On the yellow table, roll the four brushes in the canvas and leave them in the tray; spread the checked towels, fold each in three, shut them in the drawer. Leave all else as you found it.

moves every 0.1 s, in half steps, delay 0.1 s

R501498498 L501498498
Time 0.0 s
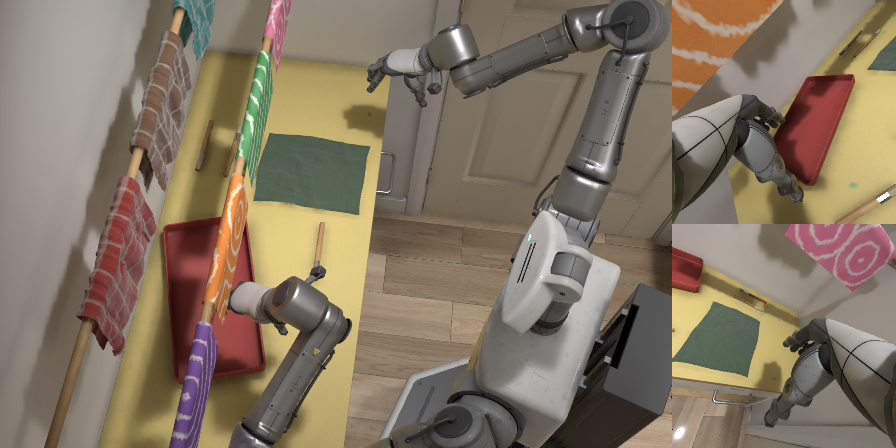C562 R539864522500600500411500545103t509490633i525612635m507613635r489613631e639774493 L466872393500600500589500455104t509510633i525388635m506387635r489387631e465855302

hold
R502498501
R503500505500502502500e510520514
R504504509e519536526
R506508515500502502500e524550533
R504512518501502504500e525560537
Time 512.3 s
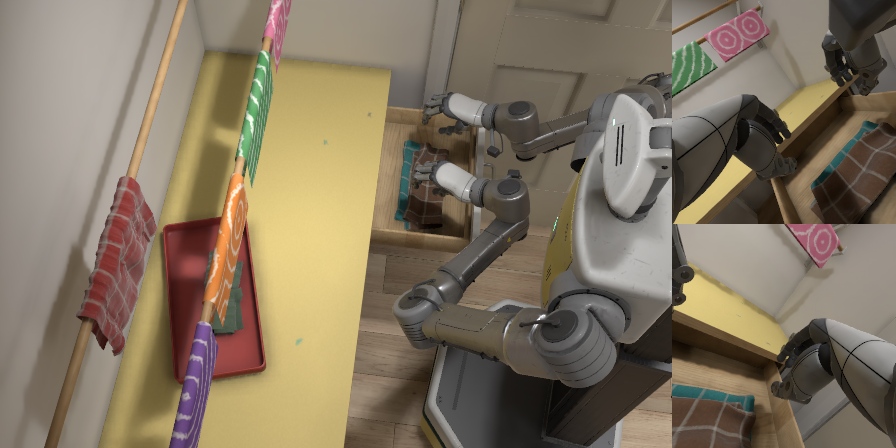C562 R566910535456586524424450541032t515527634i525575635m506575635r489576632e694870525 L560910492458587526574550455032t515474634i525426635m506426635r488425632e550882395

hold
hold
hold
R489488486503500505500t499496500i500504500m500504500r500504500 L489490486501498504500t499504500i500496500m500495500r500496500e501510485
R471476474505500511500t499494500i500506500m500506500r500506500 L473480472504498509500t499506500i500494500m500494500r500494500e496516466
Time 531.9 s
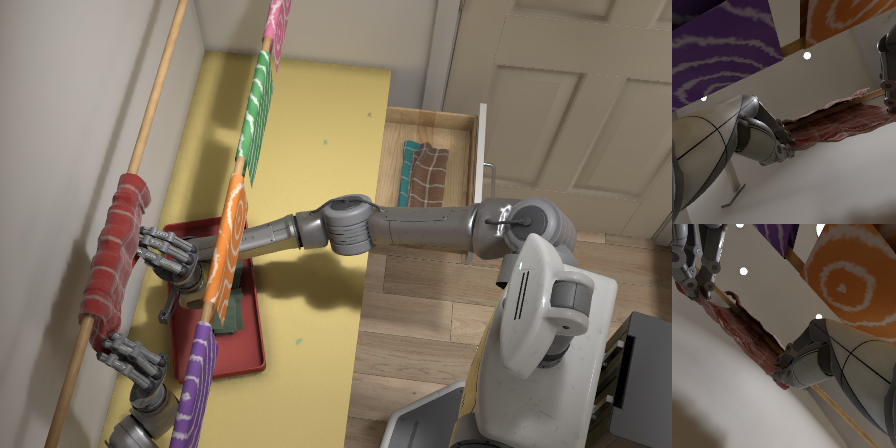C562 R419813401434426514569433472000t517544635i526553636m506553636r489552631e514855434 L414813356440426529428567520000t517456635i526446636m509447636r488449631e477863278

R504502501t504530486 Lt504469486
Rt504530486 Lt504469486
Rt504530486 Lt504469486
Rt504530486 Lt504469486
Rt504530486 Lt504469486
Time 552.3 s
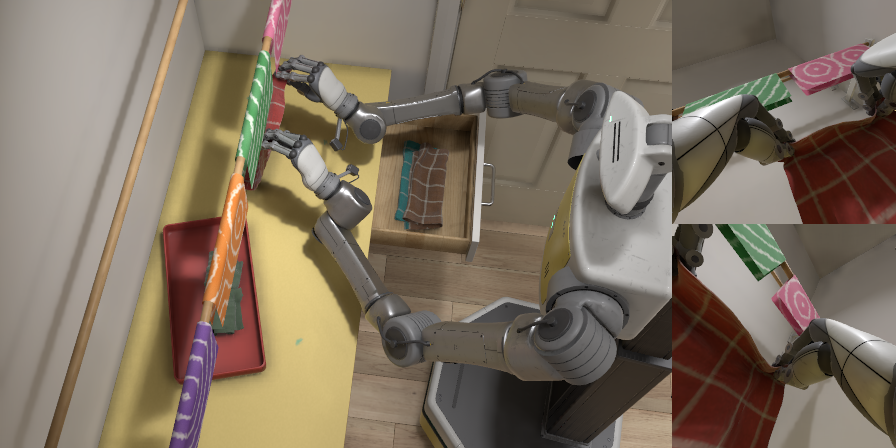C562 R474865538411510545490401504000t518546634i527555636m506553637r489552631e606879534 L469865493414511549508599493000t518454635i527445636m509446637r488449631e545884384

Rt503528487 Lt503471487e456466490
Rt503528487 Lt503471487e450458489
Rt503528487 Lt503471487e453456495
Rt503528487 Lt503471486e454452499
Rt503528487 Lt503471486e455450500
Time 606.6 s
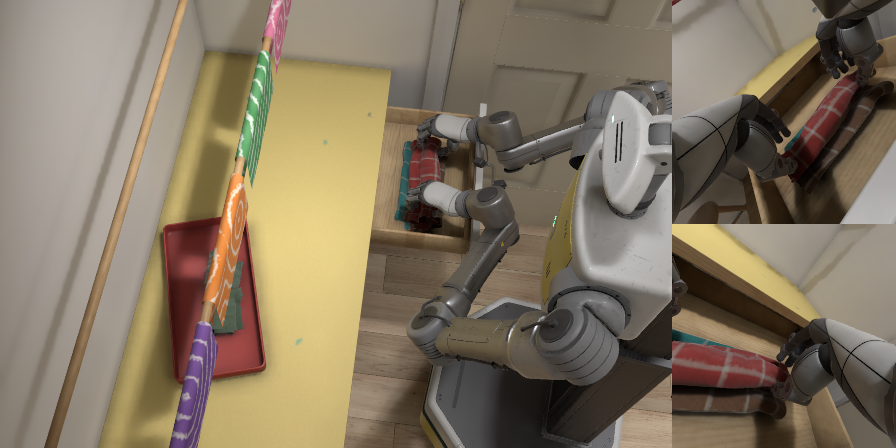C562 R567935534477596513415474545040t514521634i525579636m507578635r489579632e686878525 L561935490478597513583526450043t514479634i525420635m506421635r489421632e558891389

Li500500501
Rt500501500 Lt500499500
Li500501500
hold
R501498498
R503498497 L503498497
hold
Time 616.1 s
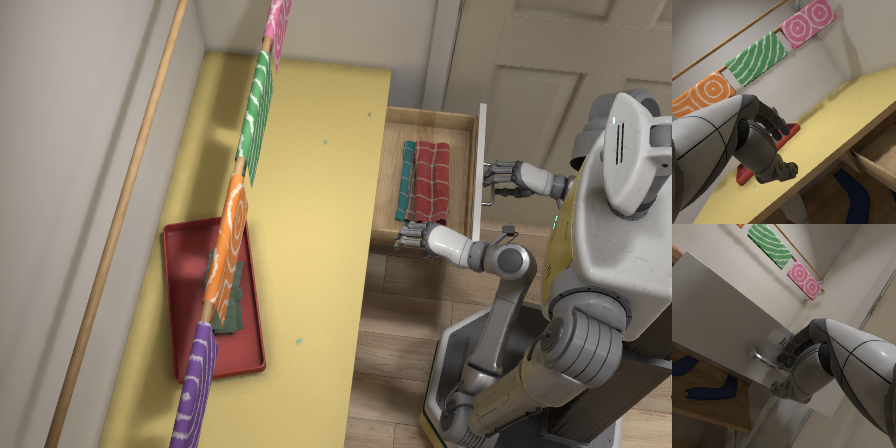C562 R606945511429567522436425520029t515528634i525573636m507574635r489574632e703882444 L547888440447582521576557469046t513481634i525419635m506418635r489418631e573904348

Rt501504500i500493500m500495500r500494500
Rt501504500i500493500m500495500r500494500
Rt501504500i500493499m500495500r500494500
Rt501504500i500493499m500495500r500494500
Rt501504500i500494500m500495500r500499499
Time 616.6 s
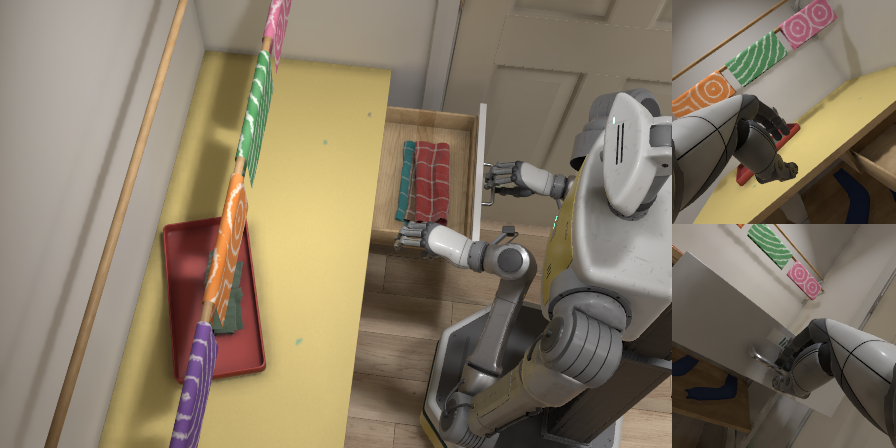C562 R606945511429567522436425520012t516535634i525562636m507565635r489565632e703882444 L547888440447582521576557469046t513481634i525419635m506418635r489418631e573904348

Rt501504500i500495500m500495500r500500499
R500500500t500499500m500494500
Rt501507498i499495498m500497499r500498499
Rt502523491i497488494m499494496r500496499
Rt504536482i496481490m499491493r500495498
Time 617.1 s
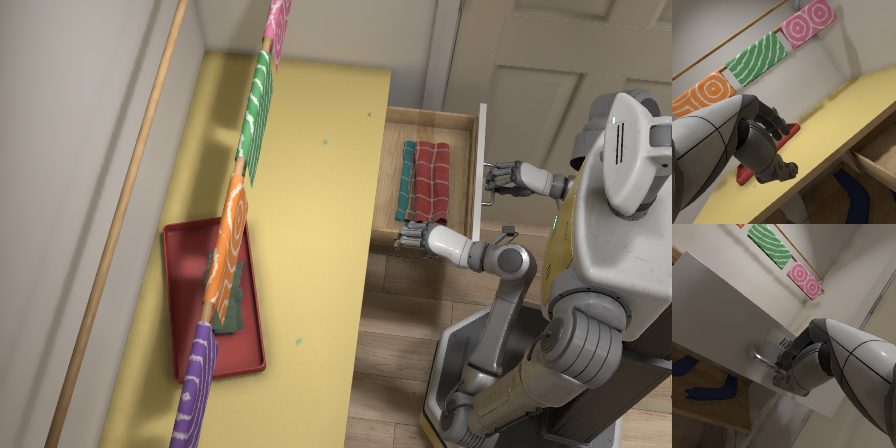C562 R605945511429567522436425520004t516538634i525557636m507560637r489564631e703882444 L547888440447582521576557469046t513481634i525419635m506418635r489418631e573904348

Rt505537480i496479489m499489493r500495498
Rt504536481r500494498
Rt504535482m500489495r500495498
Rt504535482
Rt504535482
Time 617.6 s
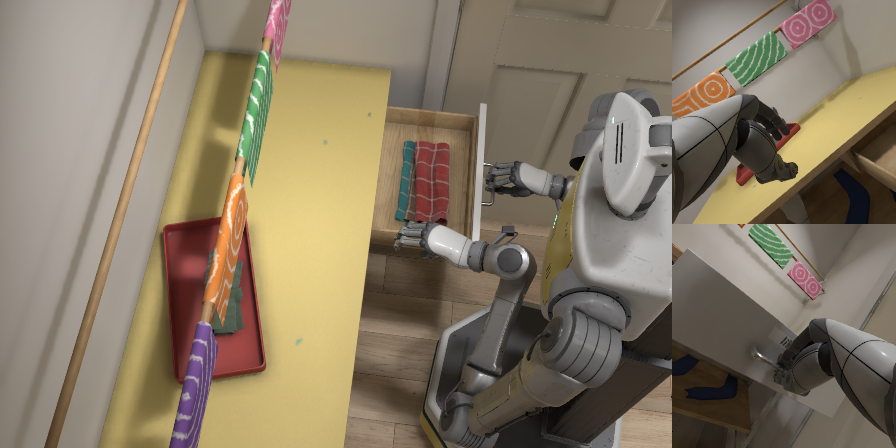C562 R605945511429567522436425519000t517542633i524555634m507559635r488564631e702883444 L547888440447582521576557469046t513481634i525419635m506418635r489418631e573904348

Rt504535482
Rt503535482
Rt503535482
Rt503535482
R502494500t503535482
R498494499t503535482i496481491
R492494500t503535482
R486494501t503535481i496483491m499491495
R484492500t503535482i496486493m499494497
R478490501t503535482i495486492m499498499
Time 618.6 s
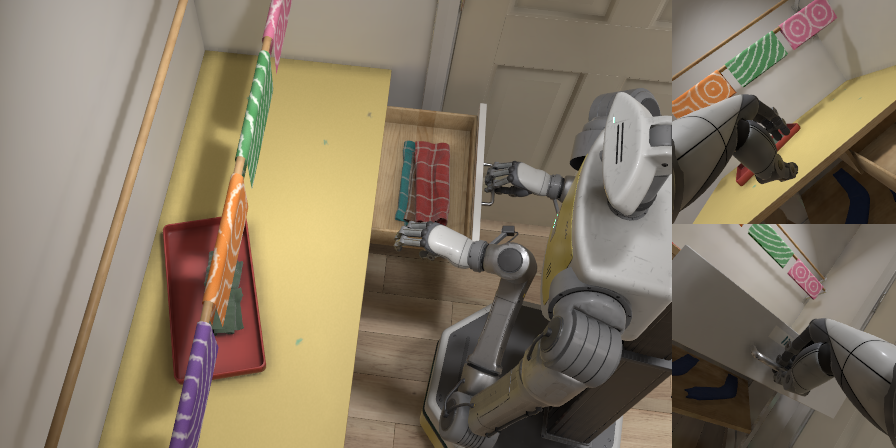C562 R604946511429567522436426520000t517542633i525550633m507554632r489561630e702884445 L547888440447582521576557469046t513481634i525419635m506418635r489418631e573904348

R469488501t503536481i496484492m499498500
R461488501t505537481i497483491m500496498r500499500
R455486502t505537481
R449486502t505537481m500497498
R445486503t505537481r500499500
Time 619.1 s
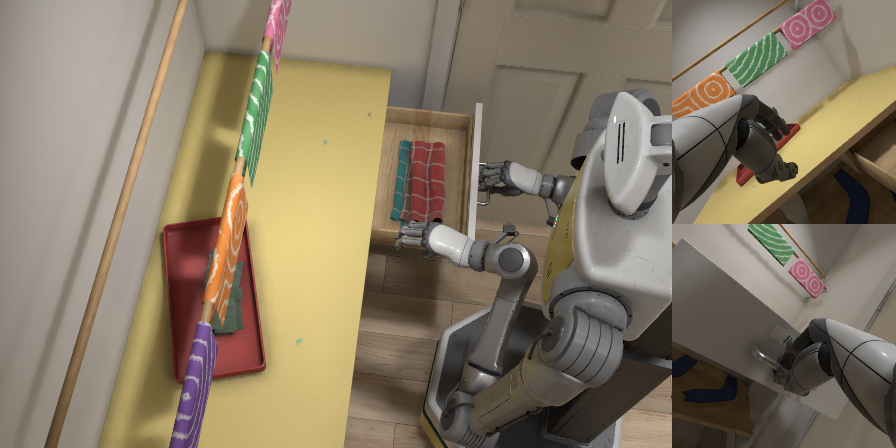C562 R598946512429567522436425520000t517541633i524550633m506550631r489559629e699886446 L548888440447582521576558469046t513481634i525419635m506418635r489418631e573904348

R441486504t505537481
R437486505t505537481
R435486503t505537481
R433488504t508536481i497485492
R431486504t507535481i497486492r500499500
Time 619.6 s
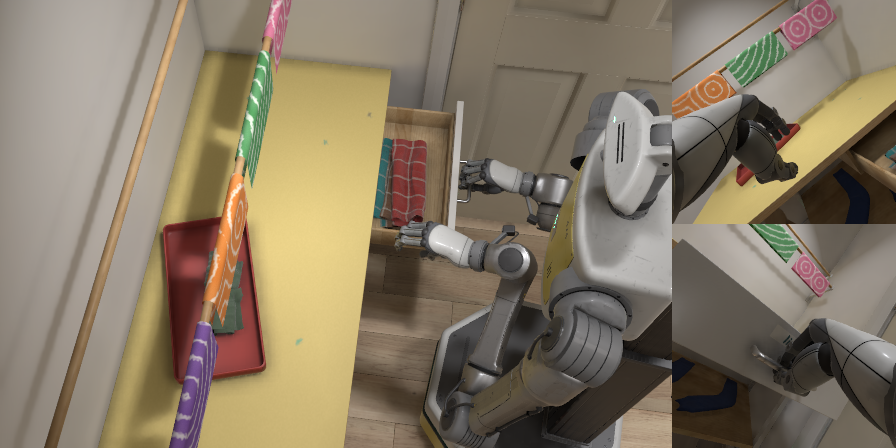C562 R586946514429567522437425520000t517541633i524550633m506550631r489558629e692892449 L547888440447582521576558469046t513481634i525419635m506418635r489418631e573904348

R431486504
R431488504
R433488504t507534481i498486492
R435486503i498487492r500499500
R437486503t507533481
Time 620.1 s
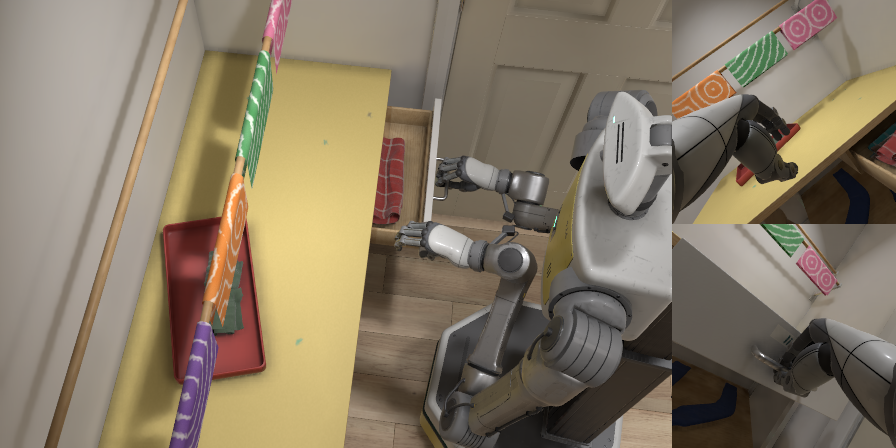C562 R571946516429566522437425520000t517541633i523550633m506550631r489557629e684898453 L547888440447582521576557469046t513481634i525419635m506418635r489418631e573904348

R439486502t507532481i498488492
R443486501i498489493
R449486500t507531482r500499500
R455486500i499490494
R459486500t507530483
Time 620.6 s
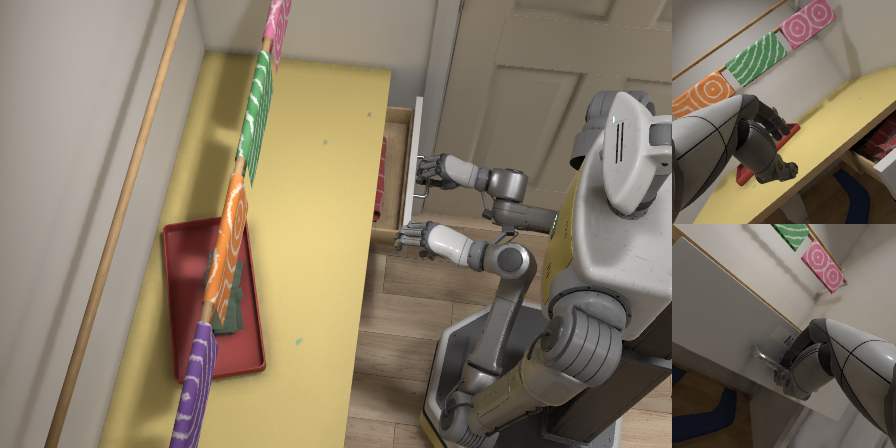C562 R558946517429567522437425520000t517541631i522550632m506549630r489556629e675902456 L547888440447582521576557469046t513481634i525419635m506418635r489418631e573904348

R463486499i501490494r500499500
R465488498t506527485i503493496m500500501
R468488497t504520491i504497499m500502502r500501501
R473486498t506530484i501491495m500499500r500499500
R477486497t506529484
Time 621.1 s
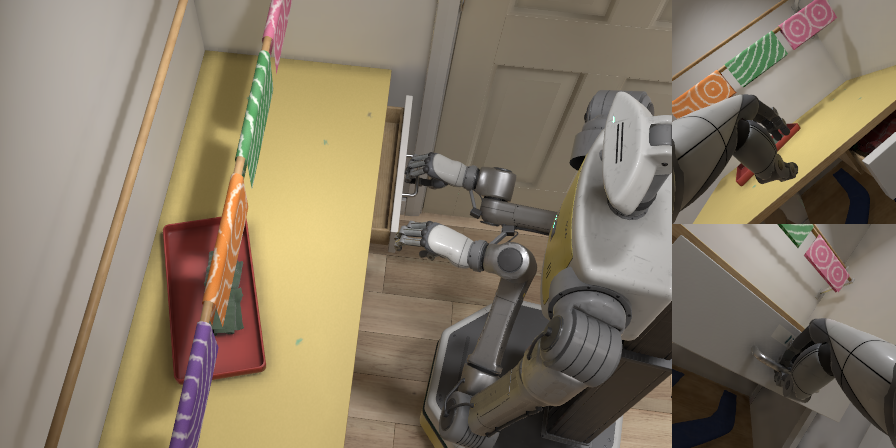C562 R552946518429567522437425520000t517540630i524550631m506549631r489555629e670904458 L547888440447582521576557469046t513481634i525419635m506418635r489418631e573904348

Ri497493496
Ri497496498r500499500
Rt506528485r500499500
Ri497494497
Rr500499500
Rr500499500
hold
Rr500499500
Rr500499500
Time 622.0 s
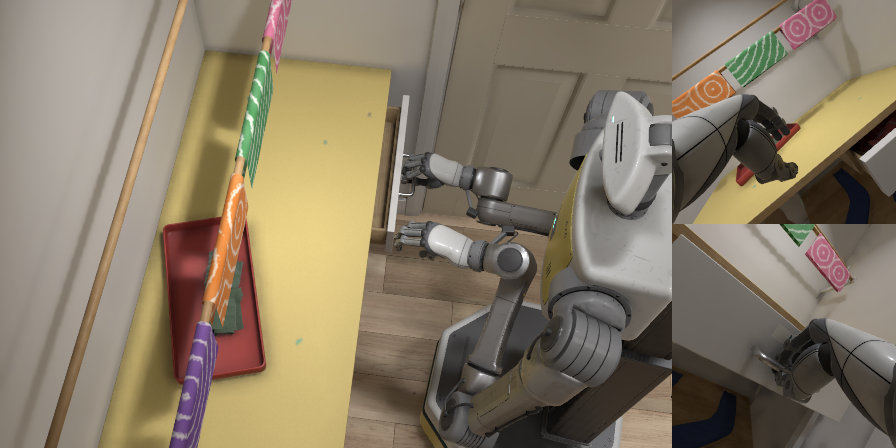C562 R550947518429566522437425520000t518541629i526549631m506549631r489552629e669905459 L547888440447582521576557469046t513481634i525419635m506418635r489418631e573904348

hold
Rr500499500
Rr500499500
hold
Rr500499500
Rr500499500
hold
Rr500499500
Rr500499500
hold
Ri497494497r500499499
Rr500499499
Rr500499500
hold
hold
Rr500499500
hold
hold
Rr500499500
hold
hold
hold
hold
hold
hold
hold
hold
hold
hold
hold
hold
hold
hold
Ri497494497
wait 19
R485486495
R479486497
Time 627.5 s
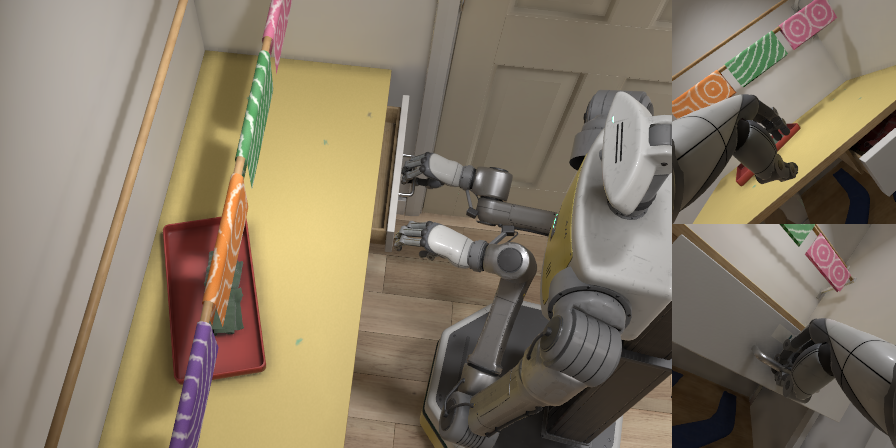C562 R550947518429566522437425520000t518541629i527549631m506549631r489546629e669905459 L547888440447582521576557469046t513481634i525419635m506418635r489418631e573904348

R473486498
R467486500
R465488500
R465488500
R465488500
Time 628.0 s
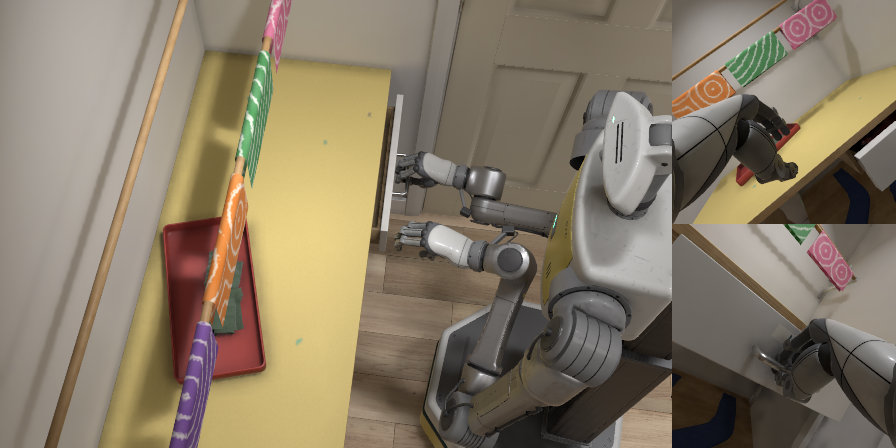C562 R545947519428566522437425520000t518542629i527549631m506549631r489546629e665906460 L547888440447582521576557469046t513481634i525419635m506418635r489418631e573904348

R465488500i497494497
R465490500
R467490500t505524488i498495498m500500499
R471490499t503517493i498499500m500502501r500501500
R475490500t504519493i497497499
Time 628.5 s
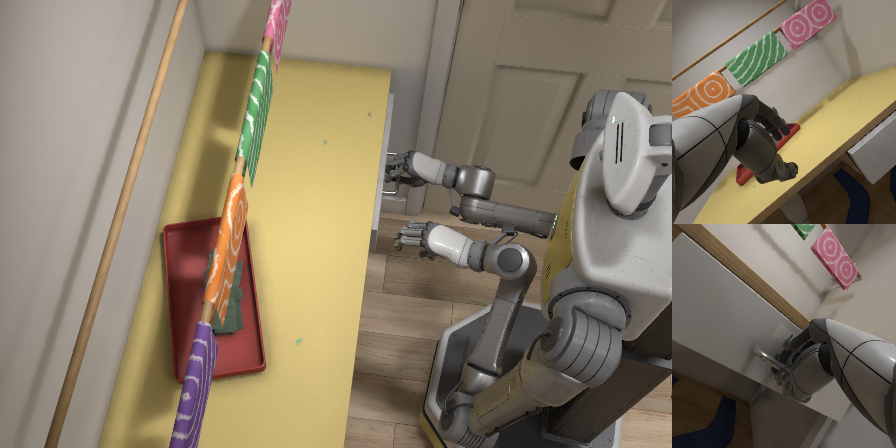C562 R539947520428566522437425520000t518543628i527549631m506549631r489546629e660908461 L547888440447582521576557469046t513481634i525419635m506418635r489418631e573904348

Rt506529487i495490496m500499500r500499500
Rt506531486i495488494r500499500
Rt506531486i494489495m500498499
Ri495488494
Rt507532485i500482491
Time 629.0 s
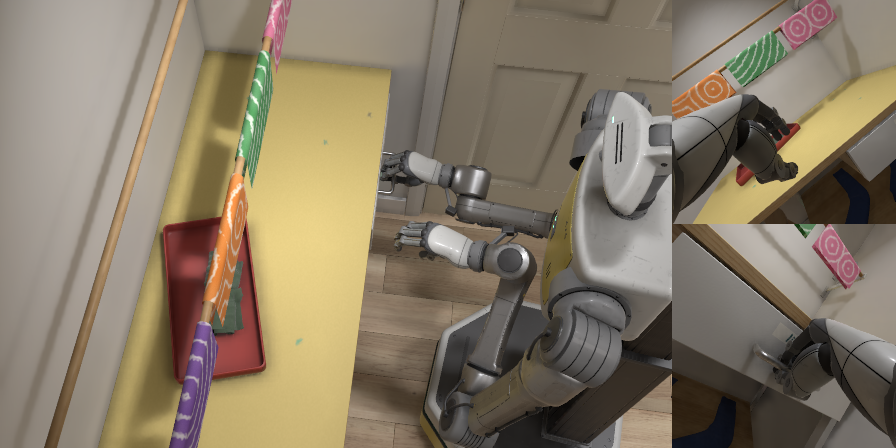C562 R537947520429566522437425520000t518543630i521552634m506550631r489546629e658908462 L547888440447582521576557469046t513481634i525419635m506418635r489418631e573904348

Ri502482491
hold
R487488497t507533484i499481490
R483488498t507533484
R483488498t505526488i498486493m500500499r500501500
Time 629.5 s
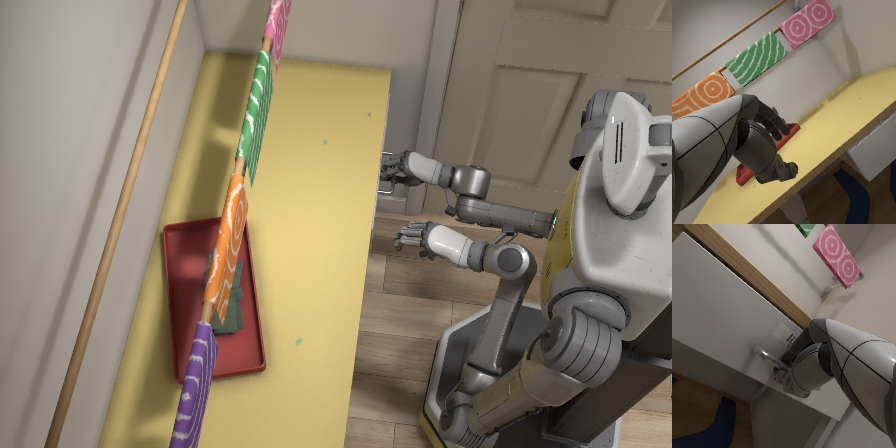C562 R537947520429566522437425520000t518544631i523552634m506550631r489546629e657908462 L547888440447582521576557469046t513481634i525419635m506418635r489418631e573904348

Rt507533483i497482490m500498498r500500499
R489486498
R501498498500500500500m500498499
Rr500500501
Rt504533484i496480490
